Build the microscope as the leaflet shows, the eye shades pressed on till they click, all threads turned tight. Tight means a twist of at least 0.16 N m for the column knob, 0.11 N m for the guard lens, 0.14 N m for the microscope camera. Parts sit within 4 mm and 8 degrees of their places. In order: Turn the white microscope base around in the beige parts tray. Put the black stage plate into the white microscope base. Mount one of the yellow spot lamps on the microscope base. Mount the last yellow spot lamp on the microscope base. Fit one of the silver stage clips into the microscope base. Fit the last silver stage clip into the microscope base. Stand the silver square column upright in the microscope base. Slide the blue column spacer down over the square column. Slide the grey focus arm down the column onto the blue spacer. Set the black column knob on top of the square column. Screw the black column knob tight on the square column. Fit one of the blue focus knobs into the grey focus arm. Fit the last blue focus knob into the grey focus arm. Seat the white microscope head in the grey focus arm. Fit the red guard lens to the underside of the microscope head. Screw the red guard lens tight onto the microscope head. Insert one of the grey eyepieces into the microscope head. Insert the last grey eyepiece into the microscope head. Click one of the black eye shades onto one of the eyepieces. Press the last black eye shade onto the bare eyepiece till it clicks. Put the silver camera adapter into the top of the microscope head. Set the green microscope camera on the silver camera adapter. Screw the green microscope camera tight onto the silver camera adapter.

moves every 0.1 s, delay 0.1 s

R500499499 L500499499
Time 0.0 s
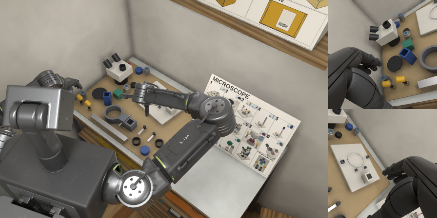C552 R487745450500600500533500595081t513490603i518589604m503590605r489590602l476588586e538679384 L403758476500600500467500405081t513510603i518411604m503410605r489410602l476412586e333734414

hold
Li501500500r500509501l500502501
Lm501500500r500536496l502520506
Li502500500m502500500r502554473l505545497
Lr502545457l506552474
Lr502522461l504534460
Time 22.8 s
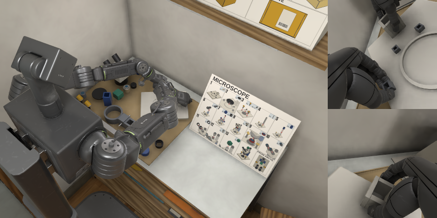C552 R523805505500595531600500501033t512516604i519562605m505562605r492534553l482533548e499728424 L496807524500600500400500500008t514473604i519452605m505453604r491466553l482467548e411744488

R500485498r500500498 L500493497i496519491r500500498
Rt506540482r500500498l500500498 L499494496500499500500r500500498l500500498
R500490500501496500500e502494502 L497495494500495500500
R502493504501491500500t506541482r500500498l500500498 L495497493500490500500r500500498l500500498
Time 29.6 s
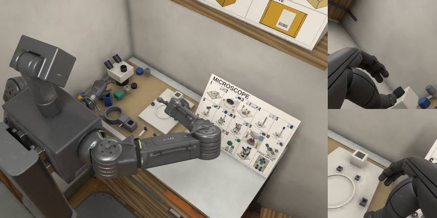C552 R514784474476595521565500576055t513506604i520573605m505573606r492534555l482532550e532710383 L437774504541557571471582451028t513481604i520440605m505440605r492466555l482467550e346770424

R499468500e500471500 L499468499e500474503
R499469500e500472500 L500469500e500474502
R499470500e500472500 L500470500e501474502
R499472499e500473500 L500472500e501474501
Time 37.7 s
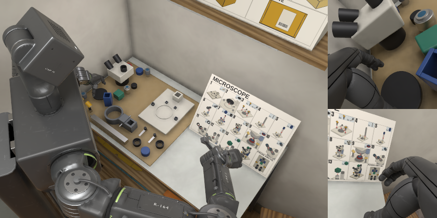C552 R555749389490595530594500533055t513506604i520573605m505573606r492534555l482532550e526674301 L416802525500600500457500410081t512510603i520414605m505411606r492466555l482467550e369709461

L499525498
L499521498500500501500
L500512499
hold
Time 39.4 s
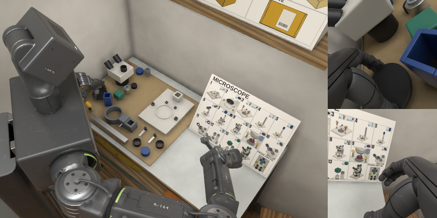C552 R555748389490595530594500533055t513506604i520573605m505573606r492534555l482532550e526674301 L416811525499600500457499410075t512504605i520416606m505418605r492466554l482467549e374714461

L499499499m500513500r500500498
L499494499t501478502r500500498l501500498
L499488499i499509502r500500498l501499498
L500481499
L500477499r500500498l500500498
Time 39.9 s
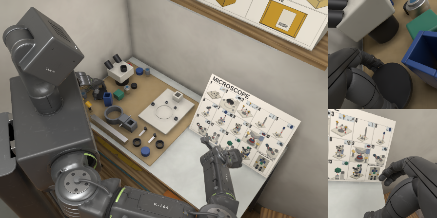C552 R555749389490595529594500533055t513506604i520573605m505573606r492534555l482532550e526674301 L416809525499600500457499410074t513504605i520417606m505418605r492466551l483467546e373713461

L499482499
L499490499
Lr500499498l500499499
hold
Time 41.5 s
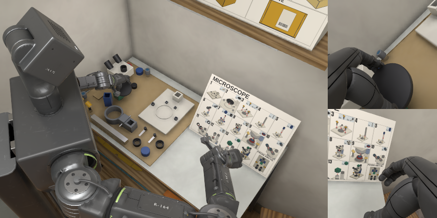C552 R555749389490595529594500533055t513506604i520573605m505573606r492534555l482532550e526674301 L453785508504598518440516422074t512504605i520417606m505418606r491465547l482464543e373721449

L567517471494506501500
L566522475493506501500
L566525478492506501500
L563528482491506501500
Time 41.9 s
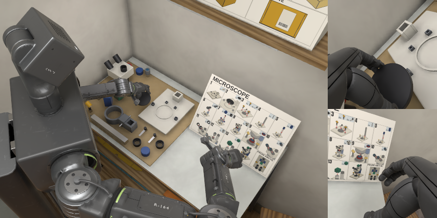C552 R555749389490595530595500533055t513506604i520573605m505573606r492534555l482532550e526674301 L477792498503599511434510425074t512504605i520417606m505418606r491465547l482464543e389730450

L558529485491505501500
L548525490493505501500
L536520493494503501500
L520511496
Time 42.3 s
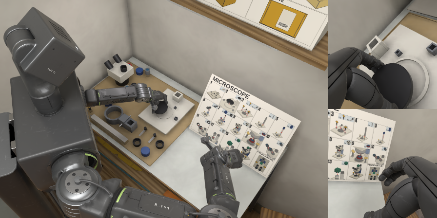C552 R555749389490595530595500533055t513506604i520573605m505573606r492534555l482532550e526674301 L496802493501600501430502429074t512504605i520417606m505418606r491465547l482464543e410734451

L508505498498501500500
hold
hold
hold
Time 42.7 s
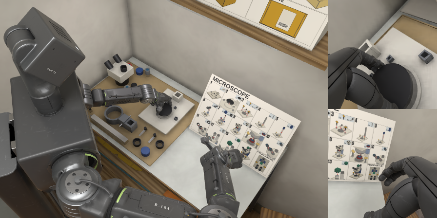C552 R555748389490595530595500533055t513506604i520573605m505573606r492534555l482532550e526674301 L500804493501600499429500430074t512504605i520417606m505418606r491465547l482464543e416735452

hold
hold
hold
L499500500
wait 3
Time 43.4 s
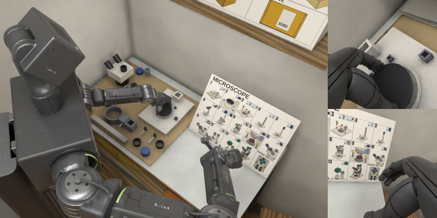C552 R555749389490595530594500533055t513506604i520573605m505573606r492534555l482532550e526674301 L500804493501600498429500430074t512504605i520417606m505418606r491465547l482464543e416734452

hold
L500501499500500499500
L500503498
L500505498500500498500
L500505499
L500504499
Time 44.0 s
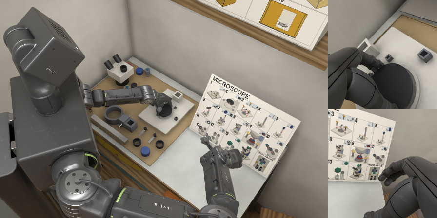C552 R555749389490595530594500533055t513506604i520573605m505573606r492534555l482532550e526674301 L500806492502600498429500430074t512504605i520417606m505418606r491465547l482464543e417735451

hold
hold
Lt499478502i498508502m501512500r500499500
hold
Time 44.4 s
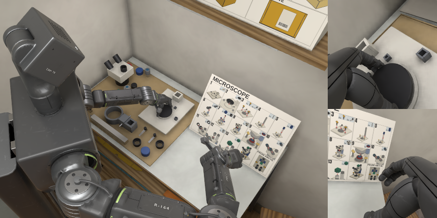C552 R555748389490595530594500533055t513506604i520573605m505573606r492534555l482532550e526674301 L500807492503600499429501430074t512504605i520417606m505418606r491465547l482464543e417735451

hold
Lt500489502i500504501m501506500
Lt501500500i501500500m500500501r500501500
Lt501501500i501499500m500499500
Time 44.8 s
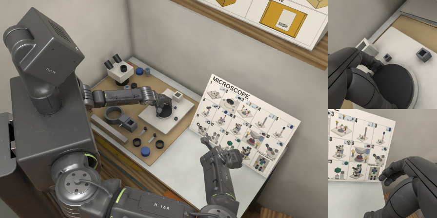C552 R555749389490595530594500533055t513506604i520573605m505573606r492534555l482532550e526674301 L500807492503600499429501430075t511505605i519417606m505419606r491464547l482464543e417735451

Li500498499m500498500
L499501500t500501500m500497500
Lm500496500
Lm500495500
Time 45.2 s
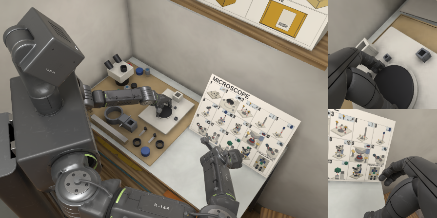C552 R555749389490595530594500533055t513506604i520573605m505573606r492534555l482532550e526674301 L500807492503600499429501430077t512507604i519418607m505418606r492465547l482464543e417735451

hold
Li500496499m500499500
hold
Li500495499
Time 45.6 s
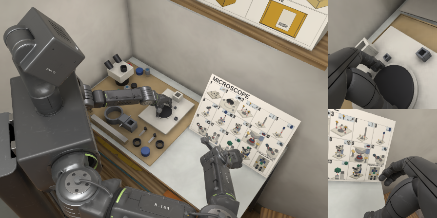C552 R555749389490595530594500533055t513506604i520573605m505573606r492534555l482532550e526674301 L500807492503600498429501430080t512508604i519417606m505413606r492465547l482464543e417735451

hold
Li500499500
Li500501500
hold
hold
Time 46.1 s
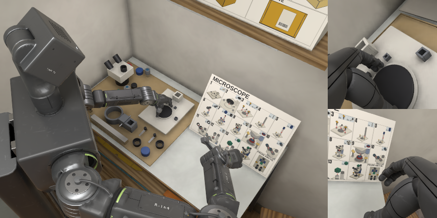C552 R555749389490595530594500533055t513506604i520573605m505573606r492534555l482532550e526674301 L500807492503600498429501430081t512508604i519415606m505413606r492465547l482464543e417735451

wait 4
L499492499
L498481500e492497507
L490469502500500501500t500493501i501505500m501505500r500501509l500503507e480494511
L475464505501501502500t500487501i501510500m501510500e466491514
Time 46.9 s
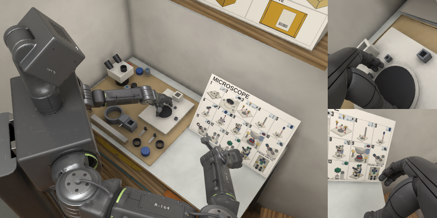C552 R555749389490595530594500533055t513506604i520573605m505573606r492534555l482532550e526674301 L500805492503600498429501430081t512508604i519416606m505413606r492465547l482464543e416735452

L458463508502501503500t500487500i501511499m500511499e453487515
L444465509503501504500t500490500i500510500m500511500r500500502e444481514
L435470510504501505500t500491500i500511500m500512500
L430476509505501506500t500490500i500506500m500512500
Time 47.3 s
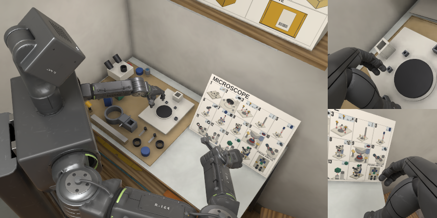C552 R555749389490595530594500533055t513506604i520573605m505573606r492534555l482532550e526674301 L489793495500600501428500430056t512494605i520428605m505425605r492466556l482467550e401731456

L428483509506500507500t500496500i500505500m500505500
L426488509506500507500t500497500i500503500m500504500
L425493508507499508500t500501500i500501500m500501500
L425496507507499508500t501492499i499504500m500506499r500500499
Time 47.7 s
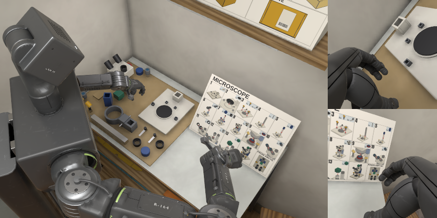C552 R555749389490595530594500533055t513506604i520573605m505573606r492534555l482532550e526674301 L464786499493600507428500431040t512487605i520435605m505435605r492466555l482467550e381721458

L424500506508498508500t500498500i500501500m500501500r500500501
L424504506508498508500t500494499i500504499m500503499r500499500
L424507506508497509500t500501500i500499500m500498500r500500501
L425509505508497509500i500499500e471482473
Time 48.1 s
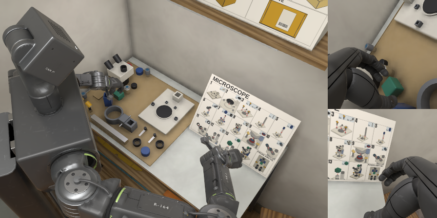C552 R555749389490595530594500533055t513506604i520573605m505573606r492534555l482532550e526674301 L439785502484598515429500429033t513483605i520438605m505438605r492466556l482467550e365712452

L426510505508496509500e476485471
L429511503508496508500e480489470
L437511502507496507500
L448509501505497505500
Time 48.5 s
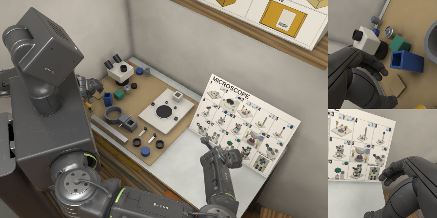C552 R555748389490595530594500533055t513506604i520573605m505573606r492534555l482532550e526674301 L413788505474594523432500427034t513484604i520437605m505437605r492466556l482467550e356706442

L464506500504498504500
L481503500
L493501500501499501500
hold
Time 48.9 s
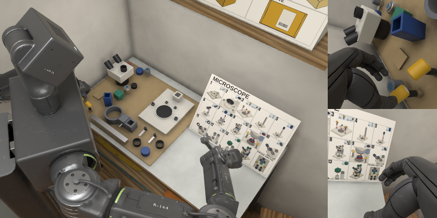C552 R555748389490595530594500533055t513506604i520573605m505573606r492534555l482532550e526674301 L399791505469591527434500425034t513484605i520437605m505437605r492466556l482467550e353705435

hold
L496510501501499500500
L492520502501499501500
L491525503
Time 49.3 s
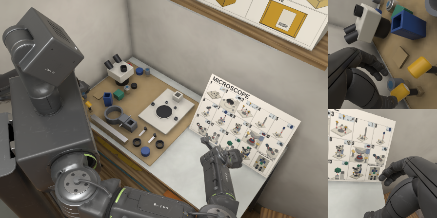C552 R555749389490595530594500533055t513506604i520573605m505573606r492534555l482532550e526674301 L398792506468591527435500424034t513484605i520437605m505437605r492466556l482467550e353706435

L492520503
L496512502
hold
hold
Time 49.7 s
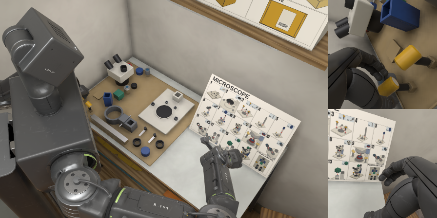C552 R555749389490595530594500533055t513506604i520573605m505573606r492534555l482532550e526674301 L396799507467590528435500424034t513484605i520437605m505437605r492466556l482467550e357711434

Lt500497500i500503500m500502500
Lt500495500i500505500m500504500
Lt500495500m500504500
Lt500495500i500505500m500504500
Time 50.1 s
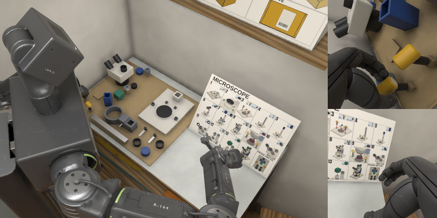C552 R555749389490595530594500533055t513506604i520573605m505573606r492534555l482532550e526674301 L396800507467590528435500424028t513481605i520440605m505439605r492466556l482467550e357711434

Lt500496500i500505500m500504500
Lt500496500i500505500m500504500
Lt500496500i500505500m500504500
Lt500501500i500500499m500504500
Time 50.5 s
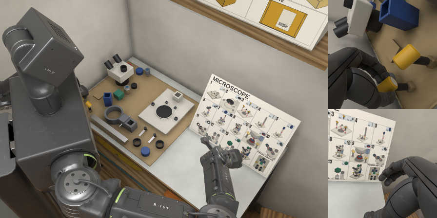C552 R555749389490595530594500533055t513506604i520573605m505573606r492534555l482532550e526674301 L396800507467590528435500424020t513477605i520445606m505444605r492466556l482467550e357711434

Li500499500m500504501
Lt500495499i500503500m500501500r500500499
Lt501487497i499506499m500502499r500500498l501499499
Lt501482495i499509498m500504497r500500497l501500498
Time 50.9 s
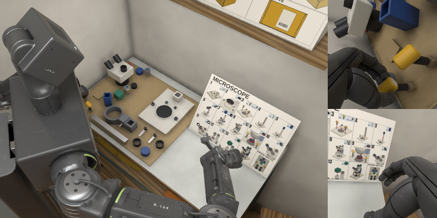C552 R555749389490595530594500533055t513506604i520573605m505573606r492534555l482532550e526674301 L396799507467590528435500424019t513478605i520446606m505446606r492466556l482467550e357711434

Li499509497m500506497
Lt502484495m499507497r500500497l501500498
L499498499l501500498
L499494500r500500498
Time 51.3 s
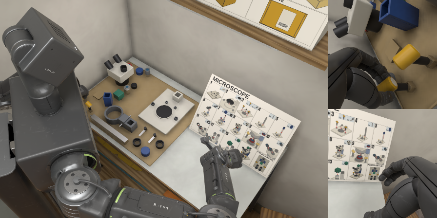C552 R555749389490595530594500533055t513506604i520573605m505573606r492534555l482532550e526674301 L396800507467590528435500424017t512476604i520446606m505445605r492466552l483467547e357711434

L499488500r500500498l500500498
L499481500
L499478499
L499482499i498509497r500500498l500499498
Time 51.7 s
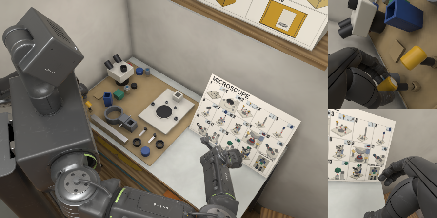C552 R555749389490595530594500533055t513506604i520573605m505573606r492534555l482532550e526674301 L396795507467590528435500424017t512476604i520446606m505446605r492467550l482467545e355709435

hold
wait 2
Lr500499499l500499499
L502497499501500500500
L515488501502501500500
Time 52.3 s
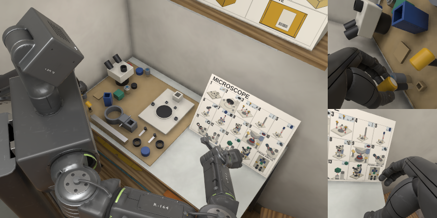C552 R555749389490595530594500533055t513506604i520573605m505573606r492534555l482532550e526674301 L396792507467590528435500424017t512476604i520446605m505446605r492466548l482466543e353706435

L532476503503501499500e502499510
L550467505504501499500r499499499
L562465504504501499500
L570469502504501500500
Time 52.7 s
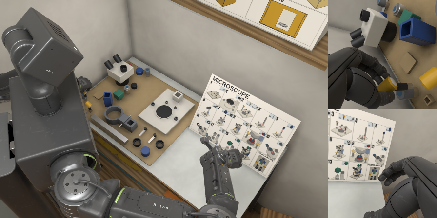C552 R555748389490595530595500533055t513506604i520573605m505573606r492534555l482532550e526674301 L405786508468590530435502424017t512476604i520446605m505446605r492466547l482465543e354706438

L573476500503500500500e530527524
L576486497e540534523
L577496494502499500500e549538521
L577506492500499500500
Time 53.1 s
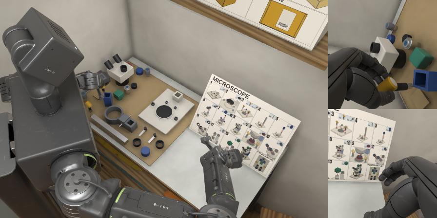C552 R555749389490595530595500533055t513506604i520573605m505573606r492534555l482532550e526674301 L429777509468588534434505425017t512476604i520446605m505446605r491465547l482465543e364714445

L576513491
L575519491498498500500
L574522491496498500500
L573522493495497501500
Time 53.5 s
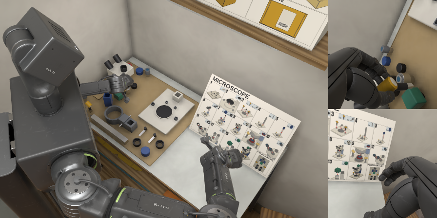C552 R555749389490595529595500533055t513506604i520573605m505573606r492534555l482532550e526674301 L456781506467588533436505424017t512476604i520446605m505446605r491465547l482465543e385728449

L570519495494498501500
L559514496495498500500
L546509498496499500500
L527504499
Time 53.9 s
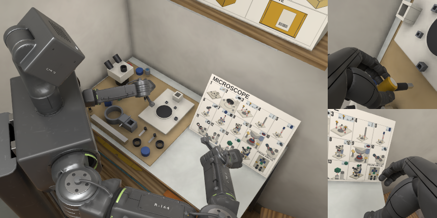C552 R555749389490595530595500533055t513506604i520573605m505573606r492534555l482532550e526674301 L480788504464589527438499421017t512476604i520446605m505446605r491465547l482465543e410735450

hold
L502500499499500499500
hold
hold
